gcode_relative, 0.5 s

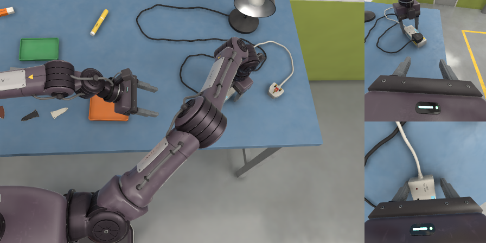R 501 -621 21, 0 0 -100, -81 -59 0, 75. L 408 -345 132, -1 -83 -56, -100 1 0, 72. Camera 15 -307 999, 35 -13 -93, -7 -99 11

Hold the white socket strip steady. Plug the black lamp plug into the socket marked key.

T1 G91 G1 X-2.1 Y1.8 Z22.8
T2 G91 G1 X0.1 Y0.0 Z0.0
